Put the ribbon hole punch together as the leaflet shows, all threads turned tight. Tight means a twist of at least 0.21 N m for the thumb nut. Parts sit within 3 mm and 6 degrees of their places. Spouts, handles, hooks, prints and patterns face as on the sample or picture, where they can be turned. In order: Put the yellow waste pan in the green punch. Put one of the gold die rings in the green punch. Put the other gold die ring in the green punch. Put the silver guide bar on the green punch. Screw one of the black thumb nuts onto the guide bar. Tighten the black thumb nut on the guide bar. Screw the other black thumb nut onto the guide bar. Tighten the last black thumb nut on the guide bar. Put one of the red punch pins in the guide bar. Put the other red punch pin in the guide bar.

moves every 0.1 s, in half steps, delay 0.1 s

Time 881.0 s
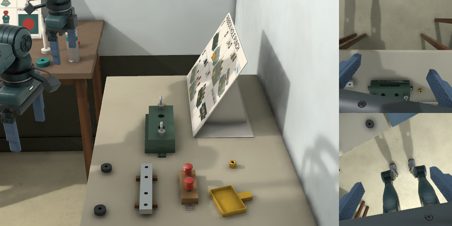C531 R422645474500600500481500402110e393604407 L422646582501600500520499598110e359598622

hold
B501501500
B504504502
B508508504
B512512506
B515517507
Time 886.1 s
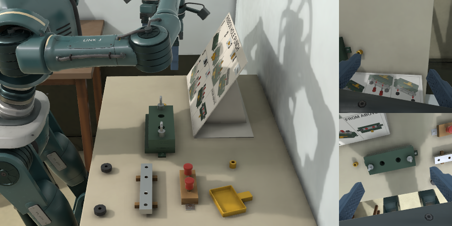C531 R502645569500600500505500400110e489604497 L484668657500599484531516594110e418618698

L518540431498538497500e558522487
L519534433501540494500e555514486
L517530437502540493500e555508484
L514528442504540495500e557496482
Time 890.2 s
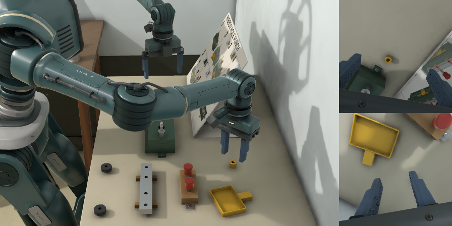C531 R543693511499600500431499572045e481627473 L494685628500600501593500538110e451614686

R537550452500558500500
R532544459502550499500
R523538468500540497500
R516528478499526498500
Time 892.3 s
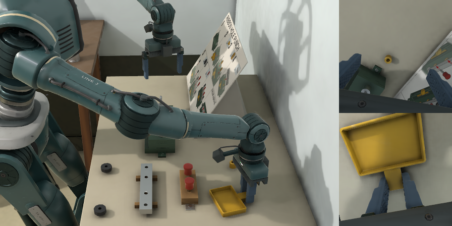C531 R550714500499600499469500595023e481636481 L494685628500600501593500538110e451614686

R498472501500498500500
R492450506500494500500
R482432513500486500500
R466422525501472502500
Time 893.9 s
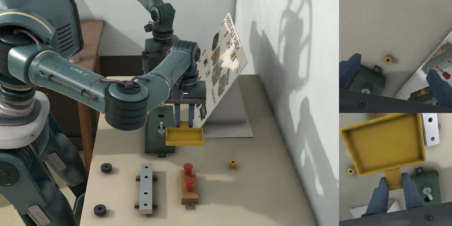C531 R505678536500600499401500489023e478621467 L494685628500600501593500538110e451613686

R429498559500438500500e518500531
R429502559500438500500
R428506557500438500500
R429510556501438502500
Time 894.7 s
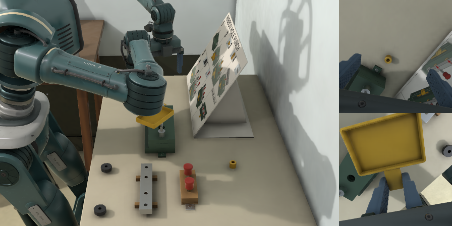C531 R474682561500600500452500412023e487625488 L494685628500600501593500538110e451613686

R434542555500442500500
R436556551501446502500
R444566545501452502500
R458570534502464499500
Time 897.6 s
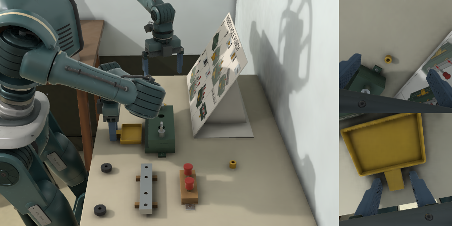C531 R455713575500600500503500400041e484641509 L494685628500600501593500538110e451613686

hold
hold
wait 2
R500500500500500500493
R500490500500500500504
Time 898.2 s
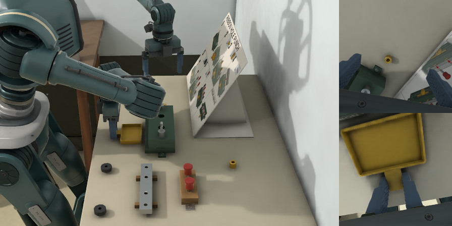C531 R455713575500600500503500400023e484641509 L494685628500600501593500538110e451613686

R503478500
R504472499
R504470499
R503478500
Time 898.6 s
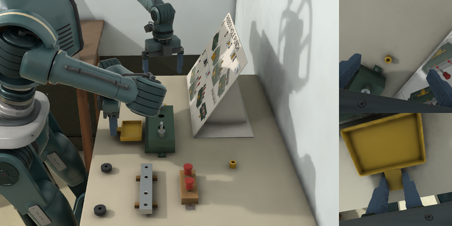C531 R456709575500600500503500400023e485638508 L494685628500600501593500538110e451613686

R503492500
hold
hold
hold
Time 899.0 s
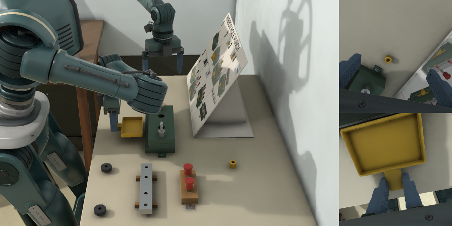C531 R456707575500600500503500400023e486638508 L494685628500600501593500538110e451613686

R503500500500498500500
R507502500500494500500
R510504497500492500500
R512504496500492500500
R510502497502494499500
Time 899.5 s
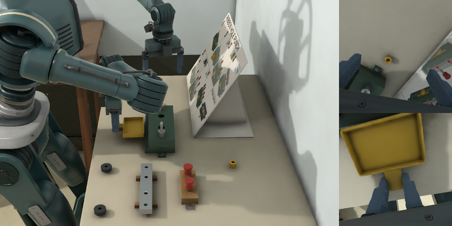C531 R458707575500600500508500400023e486637507 L494685628500600501593500538110e451613686

R510502500
R510504500500498500500
R510502500
R509500498
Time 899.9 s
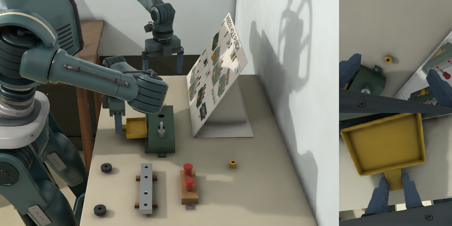C531 R460708575500600500511500401023e486636507 L494685628500600501593500538110e451613686

R506500495
R504500492
R502500493500502500500
R503500498500504500500
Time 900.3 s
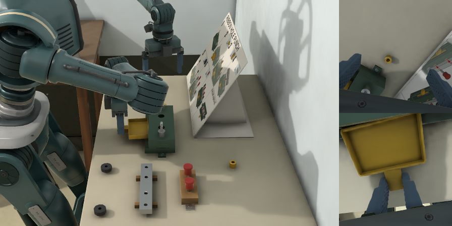C531 R461708574500600500511500401023e486636505 L494685628500600501593500538110e451613686

R506500501499508498500
R508500504499512498500
R509500506499512498500
R511500504500508500500
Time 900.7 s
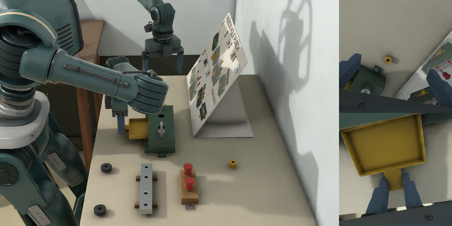C531 R462708575500600500507500400023e486636506 L494685628500600501593500538110e451613686

R512500503
R511500502
R511498502
R511498502
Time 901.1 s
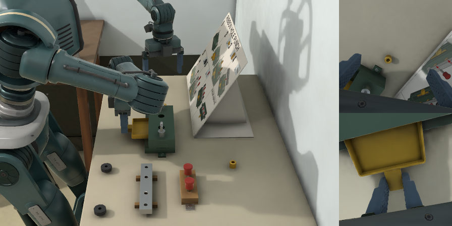C531 R465708575500600500504500400023e486636506 L494685628500600501593500538110e451613686

R511500502
R511500502
R511500502
R511500502
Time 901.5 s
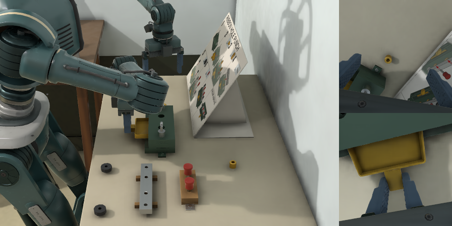C531 R467708576500600500504500400023e486636505 L494685628500600501593500538110e451613686

R511500502
R510500500
R512500499
R513498500
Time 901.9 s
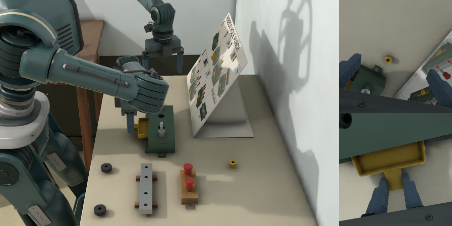C531 R470708576500600500504500400023e486635505 L494685628500600501593500538110e451613686

R513498500
R511500502
R510500500
R512500499
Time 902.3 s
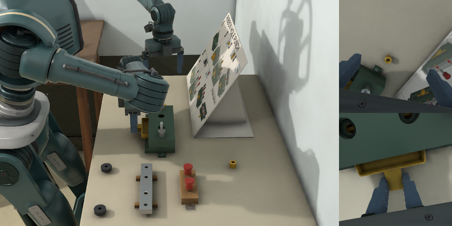C531 R472708576500600500504500400023e487635505 L494685628500600501593500538110e451613686

R513500500
R511500502
R510498500
R512498499
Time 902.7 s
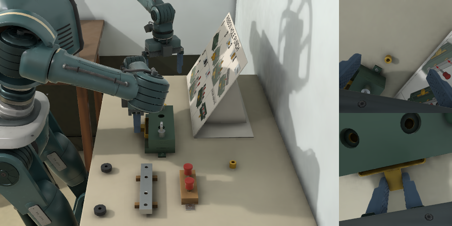C531 R475708576500600500504500400023e487634505 L494685628500600501593500538110e451613686

R513500500
R511500502
R510500500
R510500500
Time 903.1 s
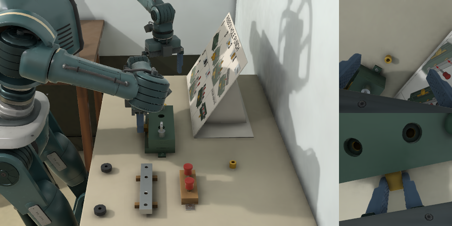C531 R477708576500600500504500400023e487634504 L494685628500600501593500538110e451613686

hold
R507500500
hold
hold
R500500500500500500500
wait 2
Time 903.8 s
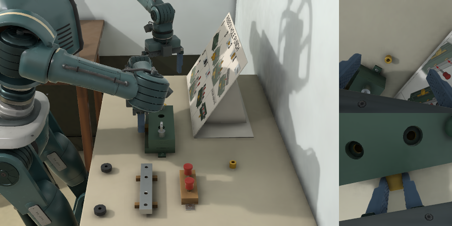C531 R478708576499600500503500400023e487634504 L494685628500600501593500538110e451613686

hold
R502500499500500500511
hold
hold
hold
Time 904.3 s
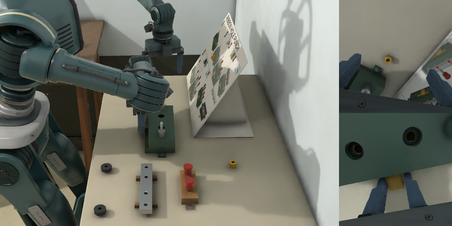C531 R478708576499600500503500400033e487634504 L494685628500600501593500538110e451613686

R500496500 L500504497500500500460
R503486500 L500512493500500500460
R504472499499500498500 L502526486500500500460
R504458499 L502544476500500500460
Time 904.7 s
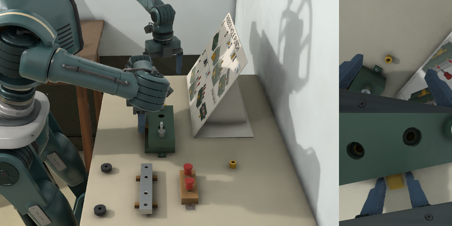C531 R478706576499600500503500400034e487633504 L494686627500600501593500537099e452614686

R512440493500502500500 L500560467500500500460
R528420481500506500500 L502566466499502498460
R550418467500512500507 L501558472
R575436453500518500500 L501542482
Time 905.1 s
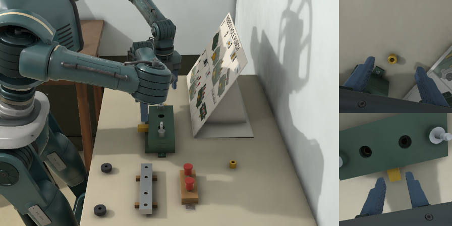C531 R483691573500600500500500400035e489623498 L494700620500600501593500537059e459622680

R592462443500520500500 L501524492
R601486439500522500500 L499510496
R603504437500524500500
R602516436498524501500
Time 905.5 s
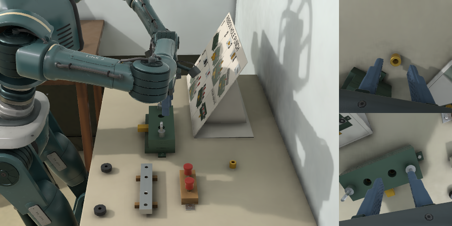C531 R500684562500600500486500401041e488620489 L494704618500600501593499537041e460623678

R600526437497522500500
R599536438499522498500
R597542439500522497500
R594548442500520497500
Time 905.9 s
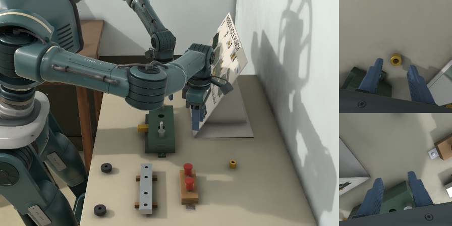C531 R525690547499600500467499406041e486623485 L495704618501600500593499537041e460623679

R586550448500518500500
R572548456500516500500
R553542470499512498500
R531532484499506498500
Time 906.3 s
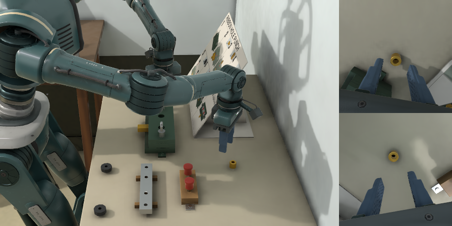C531 R541700536498600500456499410041e487627489 L495704618501600500593499537041e460623679

R514522495
R504510499500502497500
hold
R500500500
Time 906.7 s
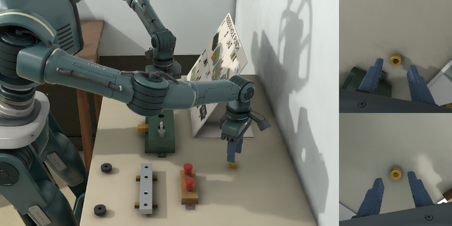C531 R545705534499600500452500412041e487629493 L495704618501600500593499537041e460623679

hold
L500502500
L501508502
L500516503
L500524503
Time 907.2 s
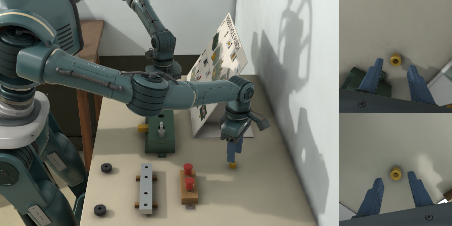C531 R545705534500600500452500412041e487629492 L495705618501600500593499537041e460624678

L498526501e504506495
L498522501
L500514500500498500473
L500506500
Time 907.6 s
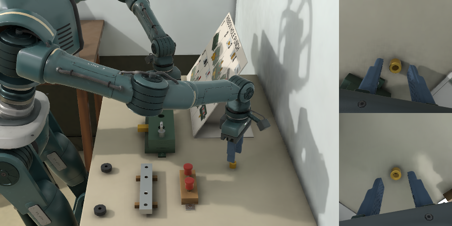C531 R545705534500600500452500412041e487629493 L495710618500600500593499537041e460626677

hold
hold
hold
hold
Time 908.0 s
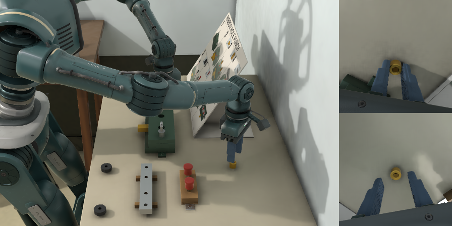C531 R545705534500600500452500412041e487629493 L495711618500600500593500537019e460626677

L500496500
L500486500500500500493
L493474498
L478458491
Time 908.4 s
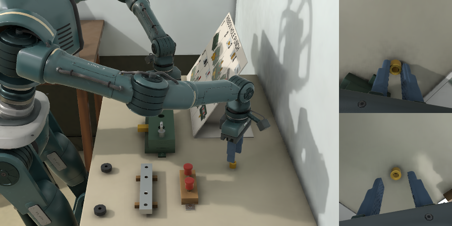C531 R545705534500600500452500412041e487629493 L494708618500600500593500537019e460624678

L460446480500500500504
L438442461
L429446443
L439456423e541492462
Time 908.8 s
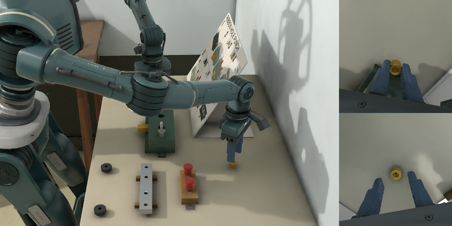C531 R545705534500600500452500412041e487629493 L482696610501600501593499538019e460621679

L471470409e562494436
L521486409
L558500421
L566510445
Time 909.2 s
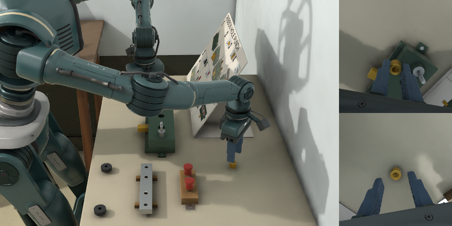C531 R545705534500600500452500412041e487629492 L484692591500600501593500537019e473621663

L555516466
L537518482
L520514493
hold
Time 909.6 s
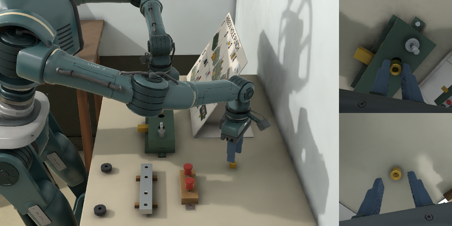C531 R545705534500600500452500412041e487629492 L493695586500600500593500537019e476624657

hold
L501500502
hold
L500502500
L498506501
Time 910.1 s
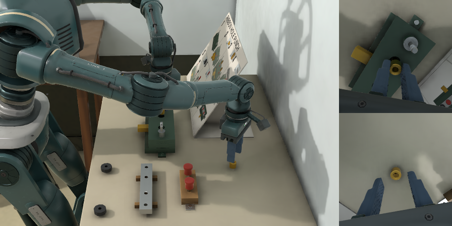C531 R545705534500600500452500412041e487629492 L493696586500600500593500537019e476624657

L497510500
L500510500
L500508500
L500508500
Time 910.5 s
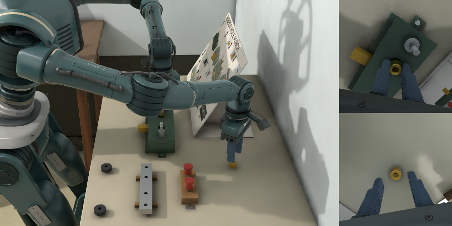C531 R545705534500600500452500412041e487629492 L493697586500600500593500537019e476625657

L500508500
L500506500
L500506500
L500506500
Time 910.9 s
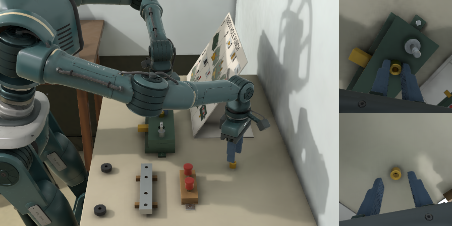C531 R545705534500600500452500412041e487629492 L493699586500600500593500537019e476626656

L500506500
L500506500
L500506500
hold
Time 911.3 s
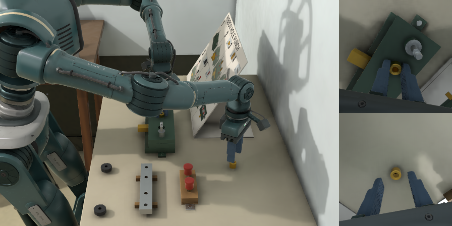C531 R545705534500600500452500412041e487629492 L493700586500600500593500537019e476626656

hold
R500508500 L500502500500500500510
R498516501
R498524501
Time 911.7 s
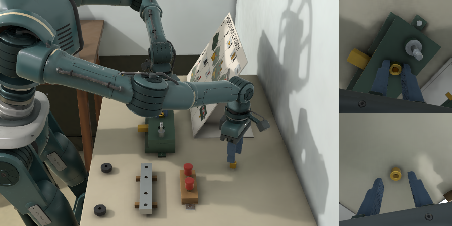C531 R545706534500600500452500412041e487630493 L493700586500600500593499537024e476626656

R498526501
R498524501
R500518500498500501473
R500510500
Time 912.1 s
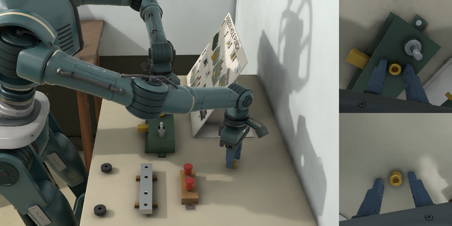C531 R545711534499600499452499412037e486633495 L493700586500600500593499537029e476626656

hold
hold
hold
hold
R500498500500500500493
